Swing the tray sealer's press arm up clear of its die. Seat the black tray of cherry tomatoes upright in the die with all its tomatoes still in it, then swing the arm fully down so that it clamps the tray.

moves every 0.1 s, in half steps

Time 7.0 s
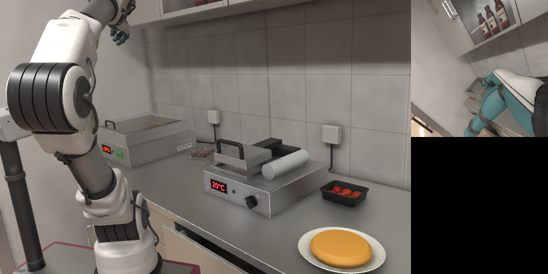C515 R421492516424546546551497586096t515488623i521606624m504606625r487607622e436519385

R496498497t500501500i500499500m500499500r500499500
R502504500500500498500t500512501i500488501m500488500r500488500
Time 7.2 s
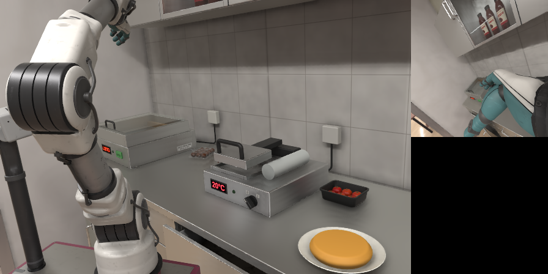C515 R421492516424546546551497586096t515488623i521605624m504606625r487606622e436519385

R513514504499502494500t500511501i500487501
R531528510498504487500t500514501i500487501m500488500r500489500
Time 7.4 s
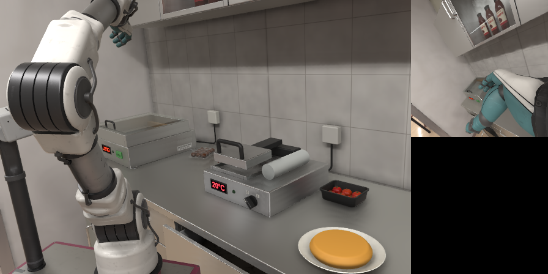C515 R423494517426548547551496586081t515499624i521593625m504595625r488596622e436519385

R548542515497506483500t500513500i500488500m500488500r500488500
R561552521498508479500t500512500i500489500m500488500r500488500
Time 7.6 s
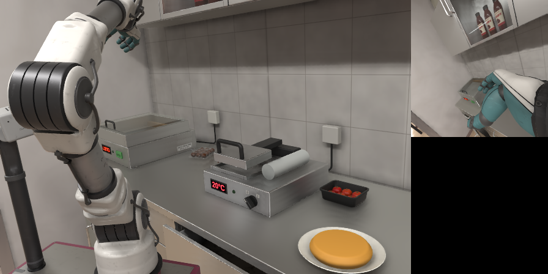C515 R429500519430553548553494585066t515507625i521586626m504588625r488589622e437519386

R569560525498510477500t500501500i500496500m500493500r500493500
R571566525496510475500t500511500i500496500r500495500
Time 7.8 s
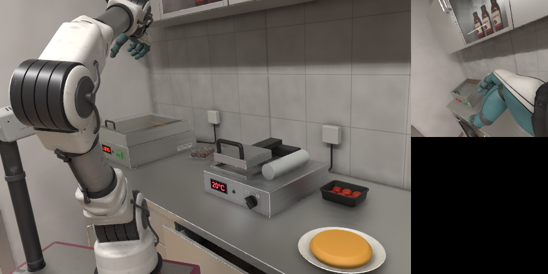C515 R437507522436559550555490583060t515509625i521583626m504584625r488584622e437519386

R573566524496510475500t500504500m500496500r500496500
R573566524496508475500t500503500
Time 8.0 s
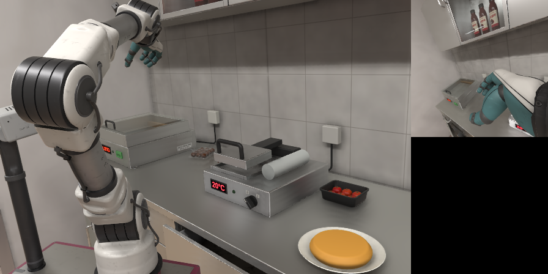C515 R445514524443565551557486581052t515515625i521581626m504582625r488581622e437518387

R573566525496508475500t500507499i500494499m500496499
R575566526496510475500t501520496i500488498m500493498
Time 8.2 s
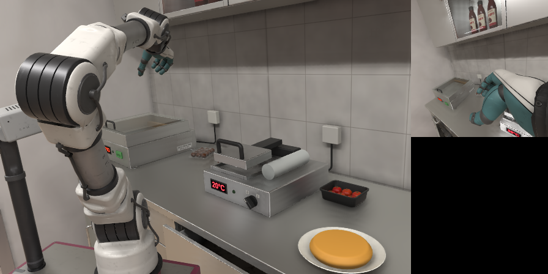C515 R454521527450570551557482580046t515517624i521577625m504579625r488580622e439517389

R575566526496510475500t500499500i500501500m500499500
R571564525496510475500m500502501
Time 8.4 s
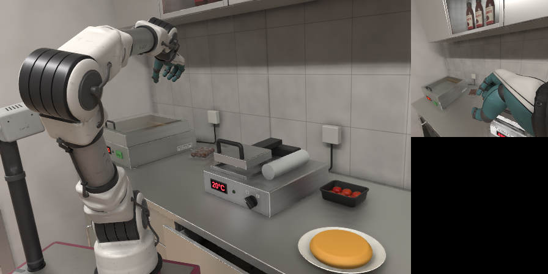C515 R462528530458574552558478578039t515522624i521575625m504577625r488580622e439515391

R571566525497510473500i500507501
R571566525497510473500
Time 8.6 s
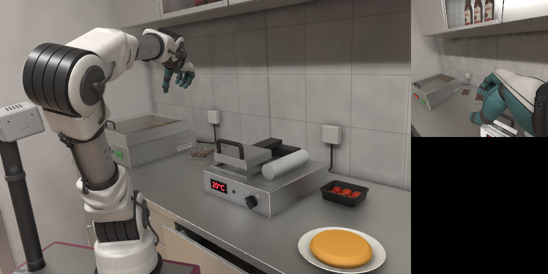C515 R468534532464578552559475577049t515515624i521579625m504580625r488580622e440514394

R573566525496510475500
R574568528496510475500
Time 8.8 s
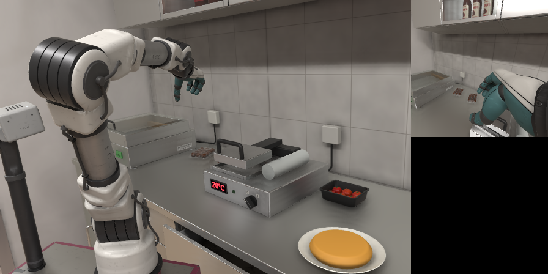C515 R476541535473581552559471576051t515514624i521580625m504580625r488580622e441511397

R573568525496510475500
R571566525498510475500
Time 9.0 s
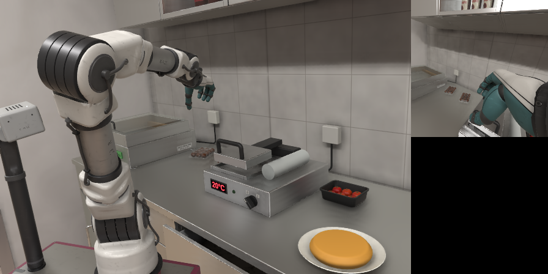C515 R486550538484584552558466574051t515514624i521580625m504580625r488580622e443509402

R571566525498510475500
R570570529496510475500
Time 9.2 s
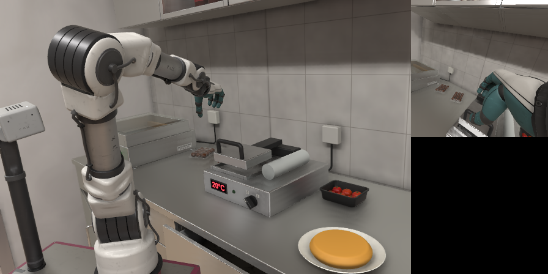C515 R495558541493585552557461572051t515514624i521580625m504580625r488580622e445507407

R566568528496510477500
R557572533497508481500
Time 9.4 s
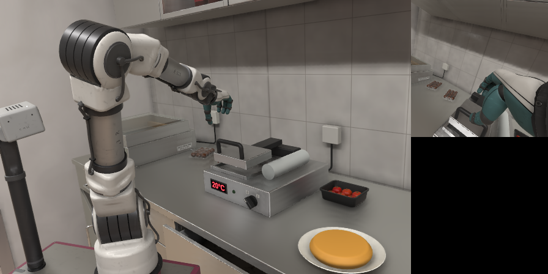C515 R500563544499586551557459571051t515514624i521580625m504580625r488580622e448504413

R548576535499506484500
R534572537498504487500
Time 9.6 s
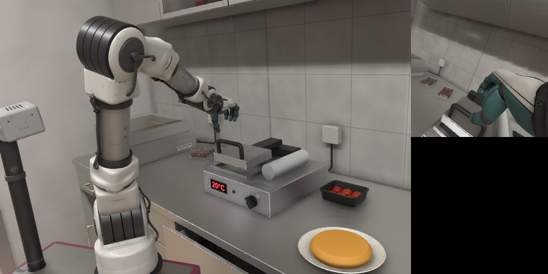C515 R506571547505586550556456570051t515514624i521580625m504580625r488580622e453503421

R524570537499504492500
R514558533
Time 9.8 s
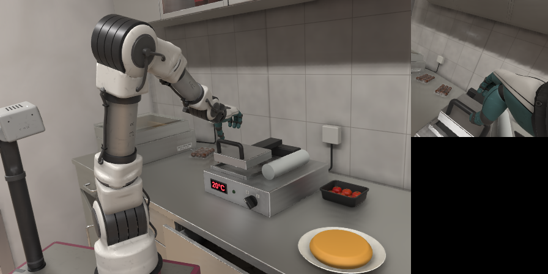C515 R509580552509586550555454570051t515514624i521580625m504580625r488580622e457502429

R506540523
R502522513498500498500
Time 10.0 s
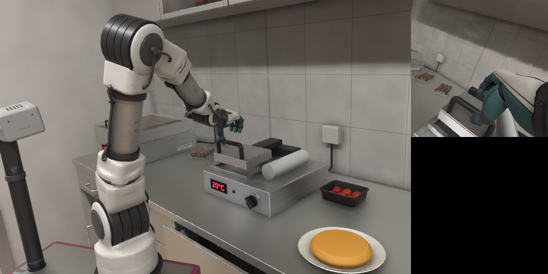C515 R510584554509586550555454570051t515514624i521580625m504580625r488580622e460501434

hold
hold
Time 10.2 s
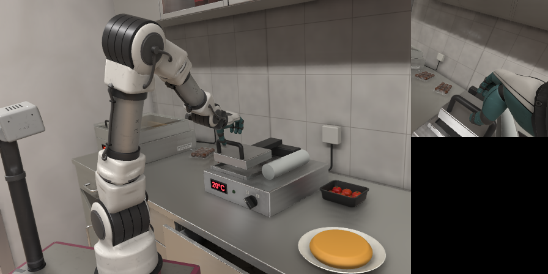C515 R510585555510586549555454570051t515514624i521580625m504580625r488580622e461501436

hold
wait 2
R494494499
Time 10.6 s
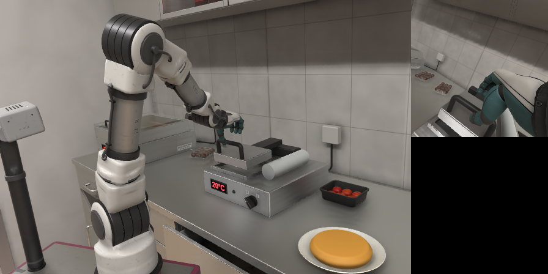C515 R510585555510587549555454570051t515514624i521580625m504580625r488580622e460501436

hold
hold
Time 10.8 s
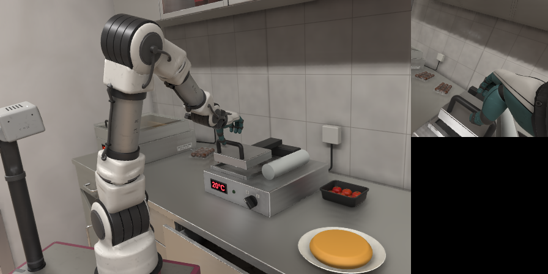C515 R510585555510587549555454570051t515514624i521580625m504580625r488580622e460501436

R496496497
hold
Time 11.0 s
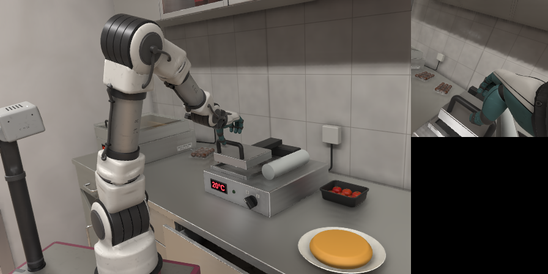C515 R510585555510587549555454570051t515514624i521580625m504580625r488580622e460501435

R496498499t500506500i500495500m500495500r500495500
R495508505500500498500t500507500
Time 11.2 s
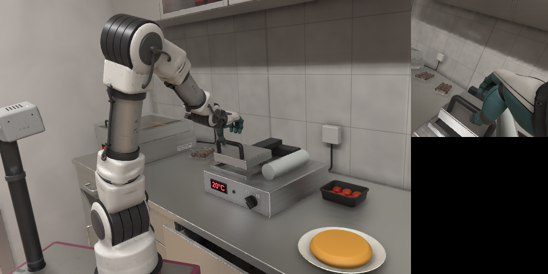C515 R510585555510587549555454570049t515515624i521579625m504579625r488579622e460501435

R496520509499500496500i500495500m500495500r500495500
R496532513495500493500t500505500i500495500m500495500r500495500
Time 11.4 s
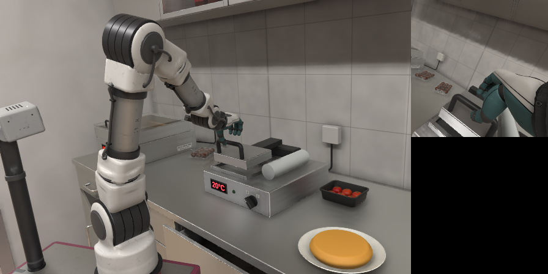C515 R510587556511587549554454570040t515520624i521575625m504575625r488576622e460501438

R495536517494500491500t500504500i500495500m500495500r500495500
R495532517496500491500t500504500i500495500m500495500r500495500
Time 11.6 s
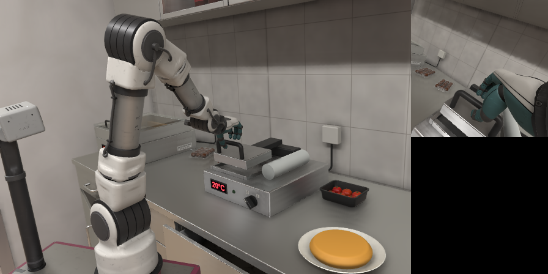C515 R510591558513587547553454571035t515522625i521572626m504572625r488572622e460500444

R496526511497500493500t500504500i500495500m500495500r500495500e496498544
R497514504t500504500i500495500m500495500r500495500
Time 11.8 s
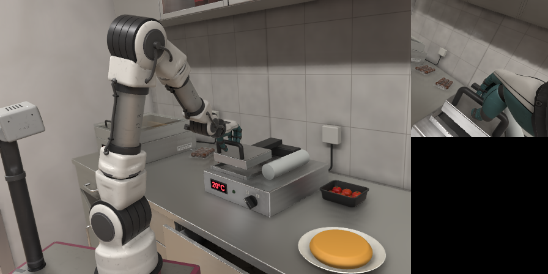C515 R510594559515587546552453572030t515525625i521569626m504569625r488569622e460500449

R496502501498500498500t500504500i500494500m500495500r500495500
Rt500505500i500494500m500495500r500495500
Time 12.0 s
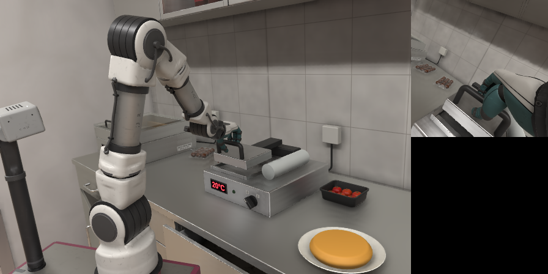C515 R510595559516587546552453572024t515527625i521565626m504566625r488566622e459500450

R496496499t500505500i500494500m500495500r500495500
Rt500505500i500494500m500495500r500494500
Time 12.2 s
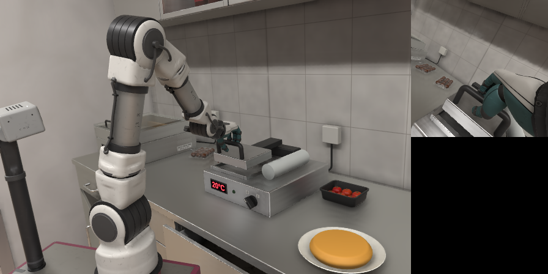C515 R510595559516588546551453572017t515530625i521562626m504563625r488563622e459500450

Rt500505500i500494500m500495500r500494500
Rt500505500i500494500m500495500r500494500
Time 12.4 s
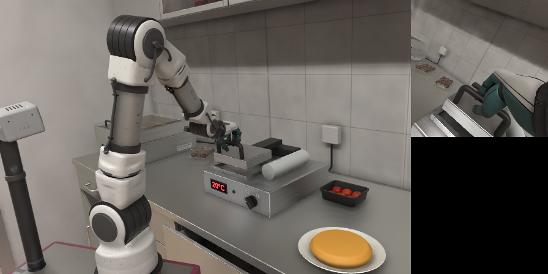C515 R510595559516588546551453572011t515533625i521558626m504560626r488559622e459500450

Rt500505500i500494500m500495500r500494500
Rt500505500m500494500r500494500
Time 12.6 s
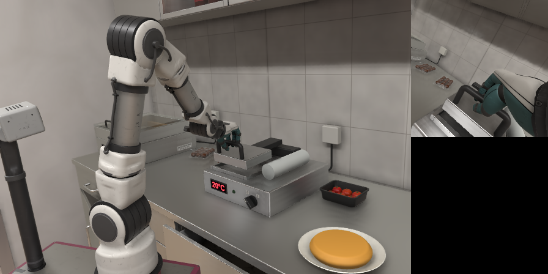C515 R510595559516588546551453572006t515536625i521556626m504557626r488556622e459500450

Rt500505500i500499499m500494500r500495500
Rt500505500
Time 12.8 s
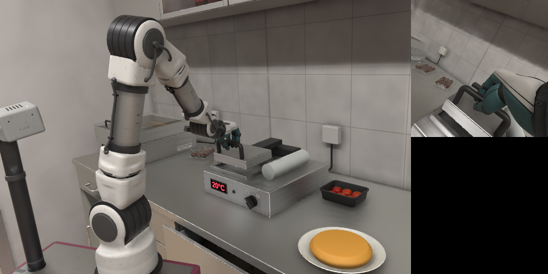C515 R510595559516588546552453572001t515538625i521556627m504553626r488552622e459500450

Rt500506498i500492498m500499499r500495500
Rt502519492i499484495m500496497
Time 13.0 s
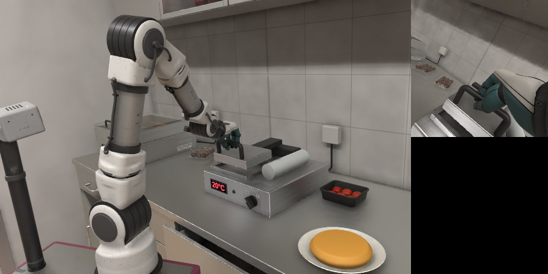C515 R510595559516588546552453572000t515540625i521556626m504551625r487550622e459500450

Rt503526487i498480492m500494496
R498484498t503527486i497477489
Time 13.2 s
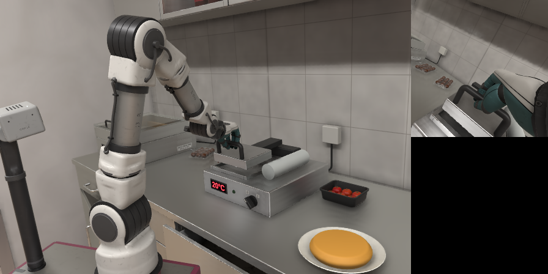C515 R510595559516588546552453572000t517543623i523555627m504549623r488547622e459500450

R498466500t503528485i496476489m501495497
R501440504t502531483i495475488m501496498
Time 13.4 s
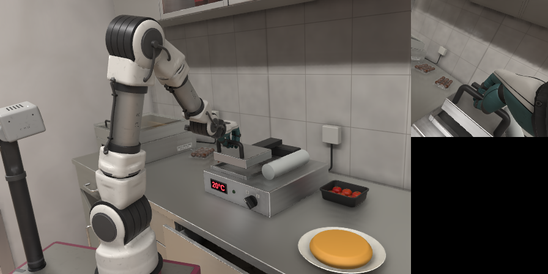C515 R510594559516588545552454572000t518543623i524554626m504546622r488547622e457499450

R509422508i496475488
R520408514t504531482i498475488
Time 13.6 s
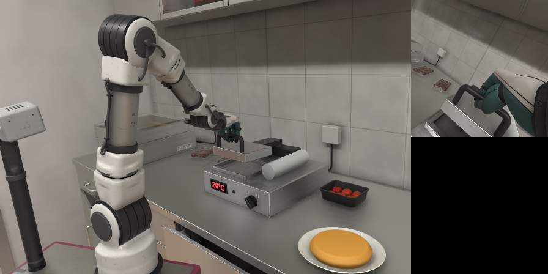C515 R511587560516588545552454572000t516544623i521555626m505545622r488547622e454499448

R525402519
R532398526
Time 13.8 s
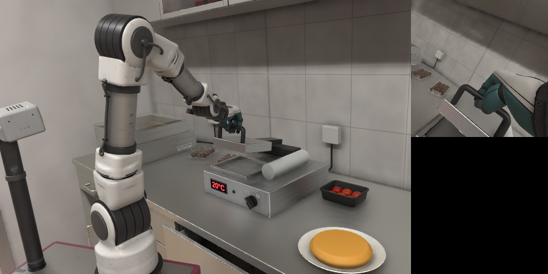C515 R513581562516588545552454572000t517544622i521555626m505545622r488547622e454499446

R537398531
R543402534
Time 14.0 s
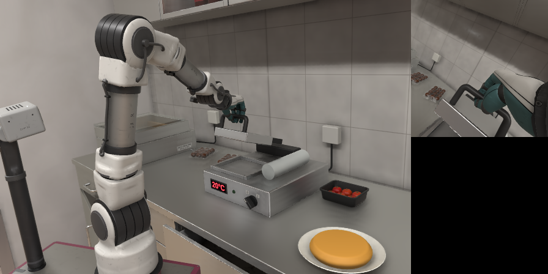C515 R518571566516588544552454572000t517545622i521556626m505545622r488547622e455499445

R546398537505500497500t503529484
R550402540
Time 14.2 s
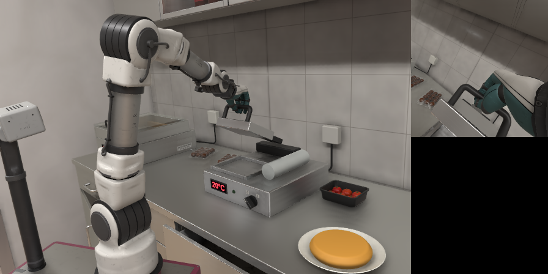C515 R523563570516588544552454572000t518545622i521556626m505545621r488547622e457499447

R555408545
R556418547
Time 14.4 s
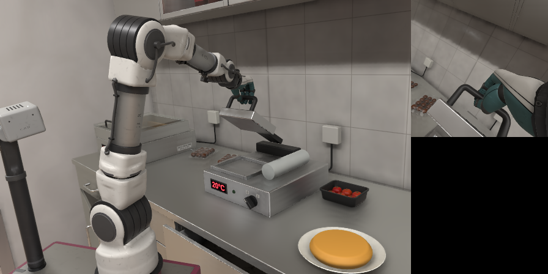C515 R528556574516588545552454572000t518544623i520556626m505544621r488547622e461500450

R562422552
R563428554
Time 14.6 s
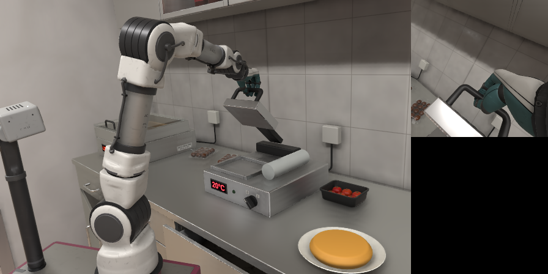C515 R533552578516588545552454572000t518544623i520556626m505544621r488547622e466501454

R563436554
R558446549
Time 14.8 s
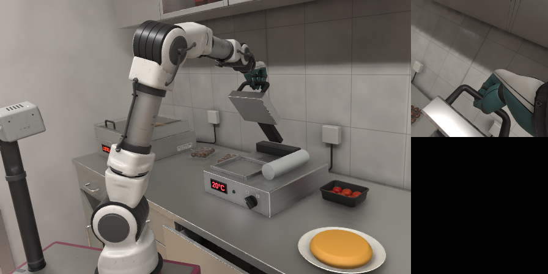C515 R540547584516588545552454572000t519543623i520556626m505544622r488547622e472504459

R553456546
R537464533505500497500
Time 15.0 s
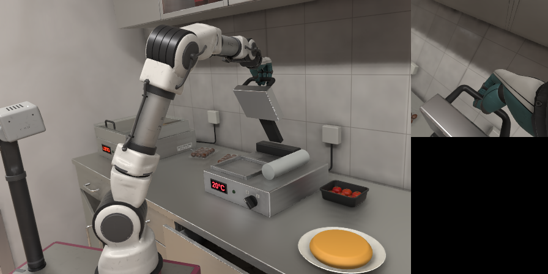C515 R546544589516588545552454572000t519543623i520556626m505545622r488547622e478507463

R521470520
R508474510
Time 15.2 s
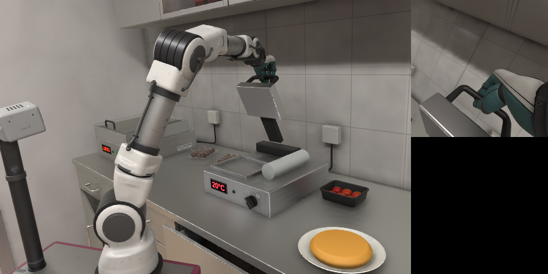C515 R551542593516588546552453571000t519542623i520556626m505545622r488547622e481508466

R503476505
hold
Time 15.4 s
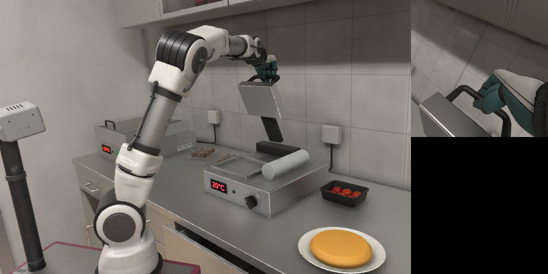C515 R552542594517587546552453571000t519542623i520555626m505545622r488547622e482509466

hold
hold
R494488499t500519492i500485495m500499499
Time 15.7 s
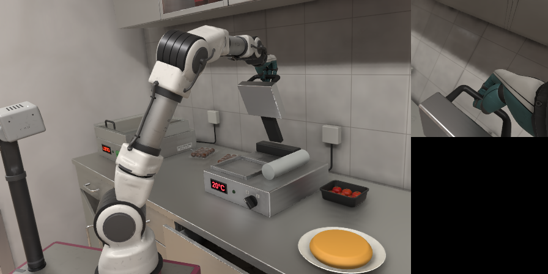C515 R552542594517587546552453571000t519542623i520555626m505545622r488547622e482509467

R492484497t500502500i500498500m500499500
R490472490t500498500i499502500m500502500r500502500
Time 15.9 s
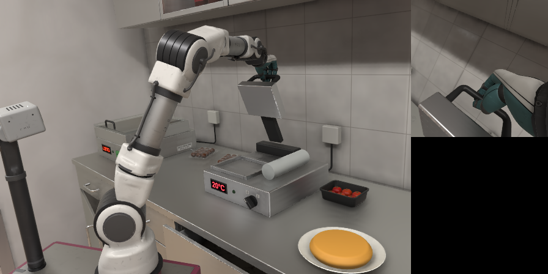C515 R552542594517587546552452571000t519540624i521557627m505545622r488547622e482509467

R488458479t500497499i499504499m500504500r500505500
R489446461t499495498i499509499m500512501r500514500
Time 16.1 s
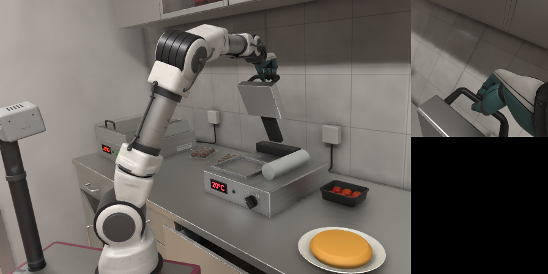C515 R551539593517587547552452571008t519532626i520559627m505552625r488549622e481509465

R496440444500500502500t497484498i500518498m500518499r499528501
R514462423498500510500t496484499m500522499r500520500
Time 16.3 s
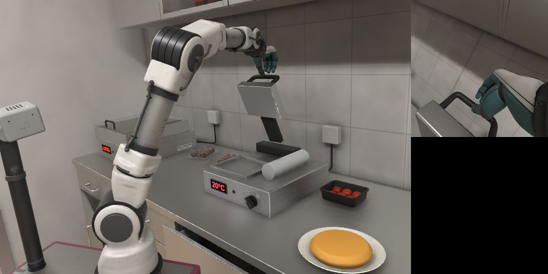C515 R551533588517587547552452571018t518530624i520567626m505559624r487562623e480507461

R533484410497502514500t497489500i501508499m499516500r501509499e510500445
R543498398497502516500i501501500m499506501r501504499e513504439
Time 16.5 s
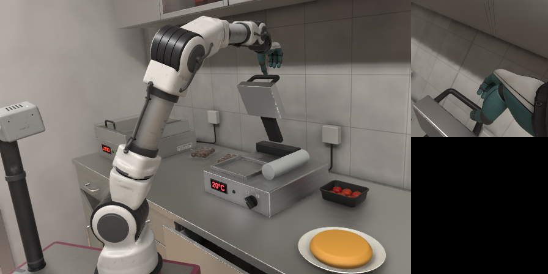C515 R555531579513588546555455571041t516518624i520576625m505574624r487572622e481507455

R542506402497502516500
R549518401497502518500r500503500
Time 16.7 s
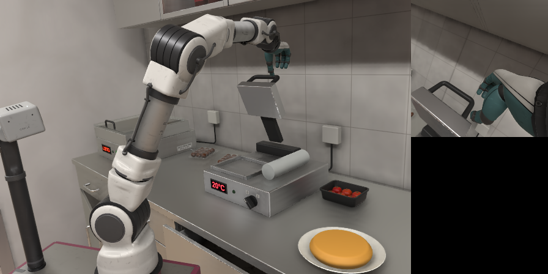C515 R559531569509589545557458571041t516519624i521575625m504574625r488574622e482508449

R552528406497502518500
R550540418497504518500t500501501
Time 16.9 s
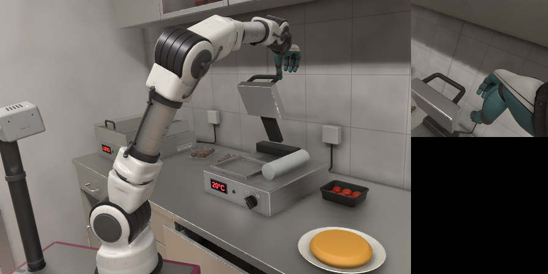C515 R564534559503589545560463570041t515519624i521575625m504574625r488575622e485510444

R553554422497504518500
R552566438497502518500
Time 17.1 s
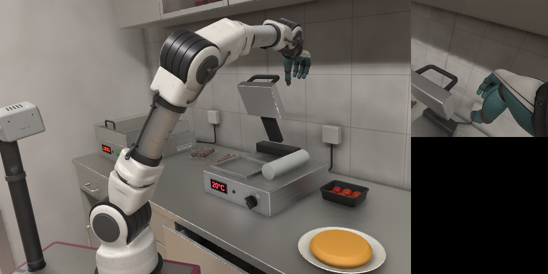C515 R569540551498590544564467570040t515519624i521575625m504574625r488575622e489512439

R552578447497502518500
R550588458497504518500
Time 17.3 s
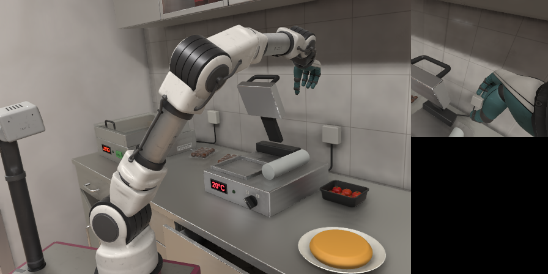C515 R575548546493590543566472570040t515520625i521575625m504574625r488575622e494516436

R546588470497504516500
R545592476497504516500
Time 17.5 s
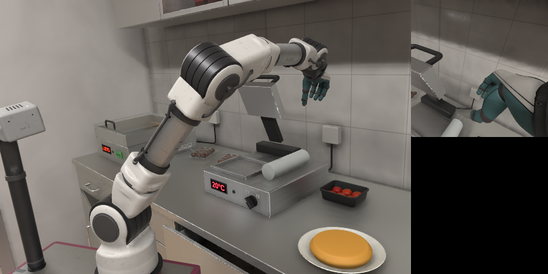C515 R580558542488590542569477569040t516520625i521575625m504574625r488575622e500520434

R545592478499502514500e553546498
R545596478497502514500e553550500
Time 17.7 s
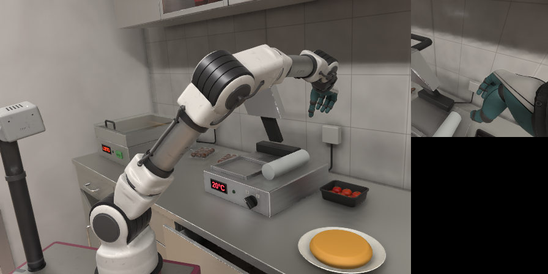C515 R585568540483589542570481568040t516520625i521575625m504574625r488575622e505525434

R544592480497502514500e553552500
R545596478497504516500
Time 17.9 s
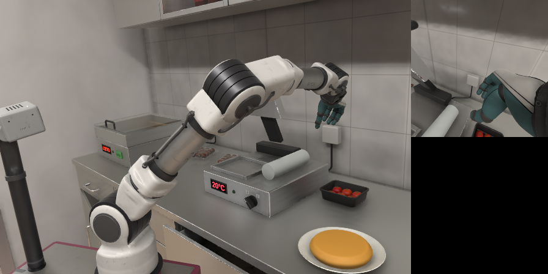C515 R590578538479589541572485568040t516520625i521575625m504574625r488575622e510530434

R542594479497504514500
R540594479498504512500
